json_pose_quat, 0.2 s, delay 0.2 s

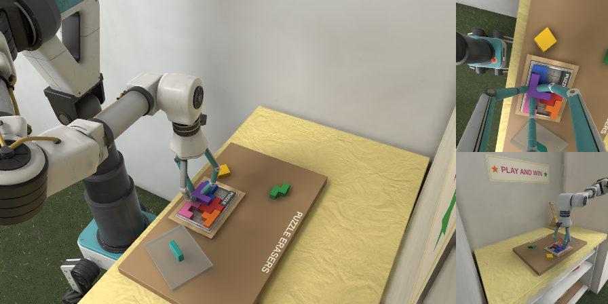R 398 -90 57, 0 0 -100, 91 -41 0, 19, tips 0 -14 199, 15 9 199, -13 8 199. Camera 785 -675 800, -33 67 -66, 91 41 -4
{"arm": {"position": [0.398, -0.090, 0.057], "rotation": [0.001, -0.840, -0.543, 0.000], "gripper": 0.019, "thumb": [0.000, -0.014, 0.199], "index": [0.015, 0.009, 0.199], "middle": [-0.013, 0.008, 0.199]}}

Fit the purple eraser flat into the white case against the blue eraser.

{"arm": {"position": [0.397, -0.089, 0.054], "gripper": 0.004, "thumb": [0.000, -0.011, 0.198], "index": [0.011, 0.007, 0.198], "middle": [-0.009, 0.005, 0.197]}}
